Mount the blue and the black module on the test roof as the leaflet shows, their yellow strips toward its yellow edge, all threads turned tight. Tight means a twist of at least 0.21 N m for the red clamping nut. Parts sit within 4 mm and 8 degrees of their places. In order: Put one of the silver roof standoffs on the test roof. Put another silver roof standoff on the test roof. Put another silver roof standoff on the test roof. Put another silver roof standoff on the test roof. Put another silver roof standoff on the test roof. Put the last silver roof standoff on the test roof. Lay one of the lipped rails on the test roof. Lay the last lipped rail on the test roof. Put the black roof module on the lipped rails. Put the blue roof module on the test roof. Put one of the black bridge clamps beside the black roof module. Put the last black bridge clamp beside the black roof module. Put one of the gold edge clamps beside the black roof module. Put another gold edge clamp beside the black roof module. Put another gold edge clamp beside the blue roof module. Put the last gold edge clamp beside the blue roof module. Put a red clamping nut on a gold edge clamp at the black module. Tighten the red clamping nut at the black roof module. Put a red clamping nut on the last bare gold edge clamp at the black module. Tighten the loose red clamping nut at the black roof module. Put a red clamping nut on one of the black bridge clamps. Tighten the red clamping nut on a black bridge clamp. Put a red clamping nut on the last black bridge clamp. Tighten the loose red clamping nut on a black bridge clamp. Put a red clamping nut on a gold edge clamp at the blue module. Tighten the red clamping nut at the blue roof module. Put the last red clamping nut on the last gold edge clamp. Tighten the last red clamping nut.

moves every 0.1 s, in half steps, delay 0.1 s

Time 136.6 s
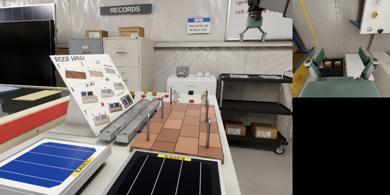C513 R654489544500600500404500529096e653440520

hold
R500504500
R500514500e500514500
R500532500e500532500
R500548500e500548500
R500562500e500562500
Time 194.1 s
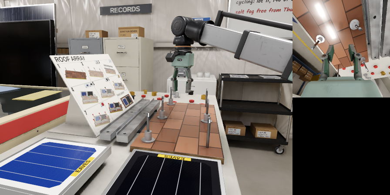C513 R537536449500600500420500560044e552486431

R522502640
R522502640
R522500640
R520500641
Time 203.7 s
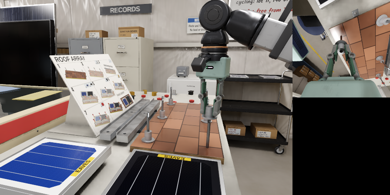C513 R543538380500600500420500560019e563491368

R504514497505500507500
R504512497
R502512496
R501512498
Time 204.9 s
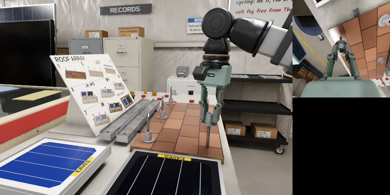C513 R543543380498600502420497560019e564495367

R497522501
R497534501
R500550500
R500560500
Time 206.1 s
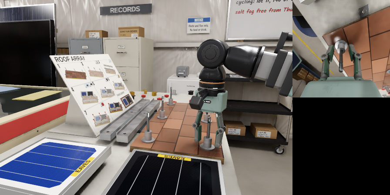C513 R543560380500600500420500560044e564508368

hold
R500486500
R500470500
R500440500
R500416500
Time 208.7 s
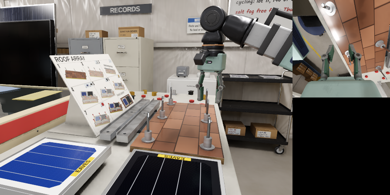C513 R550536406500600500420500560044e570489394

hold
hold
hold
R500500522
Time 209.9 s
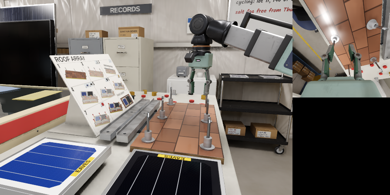C513 R551536438500600499420500560044e568488420

R501502647
R501502647
R501500647
R501500647
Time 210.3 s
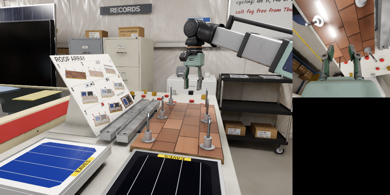C513 R551536462500600499420500560044e567487442

R502500645
R504500646
R502500645
R501502647
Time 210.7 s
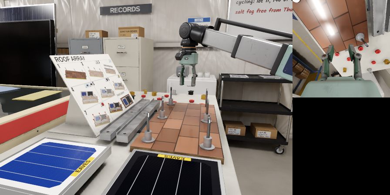C513 R551536487500600499420500560044e565486464

R501502647
R502500645
R504500646
R502500645
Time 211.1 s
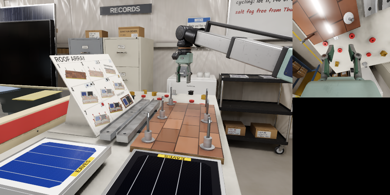C513 R552537511500600499420500560044e564486487

R501502647
R502504645
R502508645
R501520642
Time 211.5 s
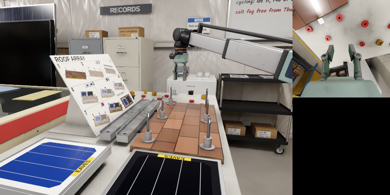C513 R552537535500600499420500560044e563486511

R502532640
R502548636
R502560632
R501572624
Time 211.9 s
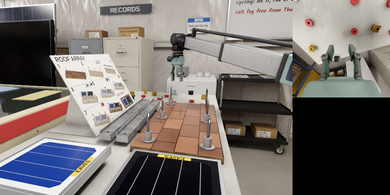C513 R552542558500600499420500560044e562489534

R500574614
R501562590
R501544564
R502526535
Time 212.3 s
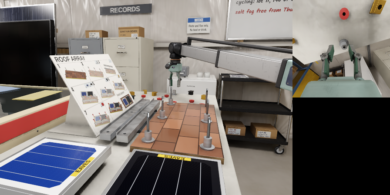C513 R552554576500600499420500560044e562499552

R500514518
hold
hold
hold
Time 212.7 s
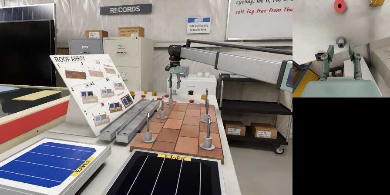C513 R552556580500600500420500560044e562502557

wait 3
R500508500
R500518500
R500532500
R500540500
R500536500
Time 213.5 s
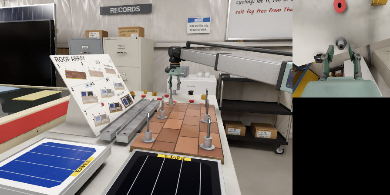C513 R552560580500600500420500560044e562505557

R500530500
hold
hold
hold
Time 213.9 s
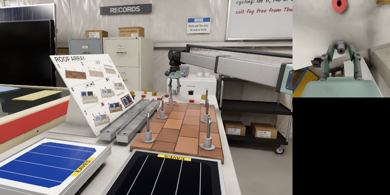C513 R552564580500600500420500560044e562509557

R500500500500500500468
hold
hold
hold
hold
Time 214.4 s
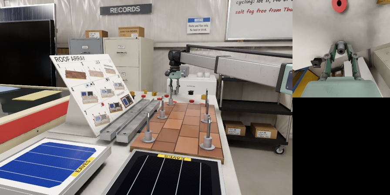C513 R552564580500600500420500560021e562510557

hold
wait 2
R500482500
R501460498
R504432488
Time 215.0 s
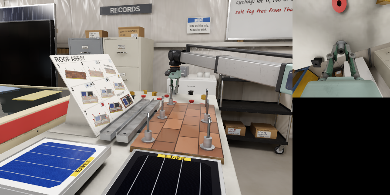C513 R552563580500600500420500560020e562509557

R508418475
R517424446
R524440414
R532458390
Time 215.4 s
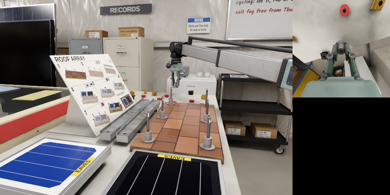C513 R554551574500600500420500560020e563498553

R535464379
R537466375
R537466375
R537466375
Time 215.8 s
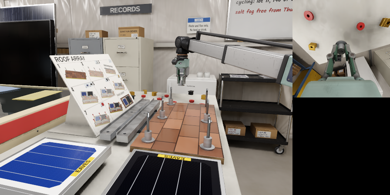C513 R560545555500600500420500560020e569493534

R537466375
R537468375
R536468373
R537474371
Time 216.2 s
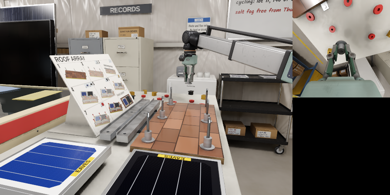C513 R566539534500600500420500560020e575488514

R536480373
R537484371
R537490371
R538496373
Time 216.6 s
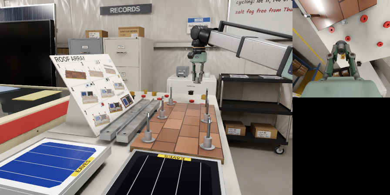C513 R572535512500600500420500560020e581485493

R536500381
R528502406
R518502435
R510500463
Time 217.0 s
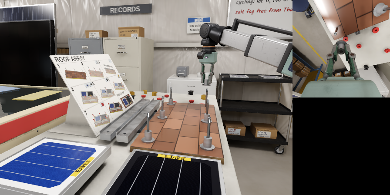C513 R578535494500600500420500560020e588486474

R506500480
hold
hold
hold
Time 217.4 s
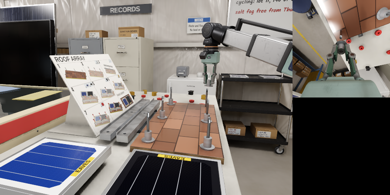C513 R579535490500600500420500560020e589486469

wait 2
R494500490
R488502480
R482502475
R482502475
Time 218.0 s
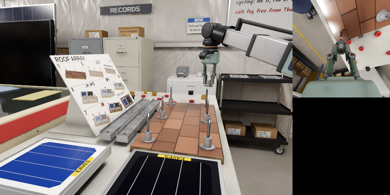C513 R577536488500600500420500560020e588486468

R488504485
R494508490
R497510496
R498510499
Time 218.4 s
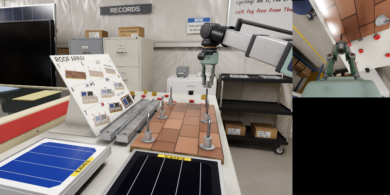C513 R575536486500600500420500560020e586487465

R500510500
R500510500
R502510501501500503500
R503510499504500505500
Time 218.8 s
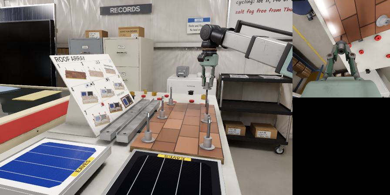C513 R575538486500600500420500560020e586488465

R503512499505500507500
R504514497505500507500
R504514497
R503512499
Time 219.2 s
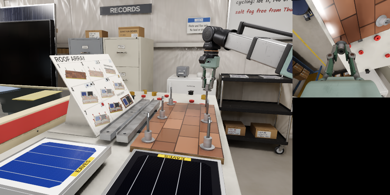C513 R576540486496600503420495560020e588490463

R501510498
R501510498
R500508500499500497500
R500508500497500496500
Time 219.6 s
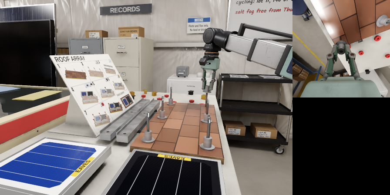C513 R576542486496600503420495560020e589492462

R500504500497500496500
hold
hold
R500506500497500496500
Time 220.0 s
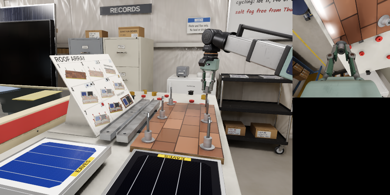C513 R576543486497600502420497560020e588492463

R499512502496500494500
R497522501
R497534501
R498550499
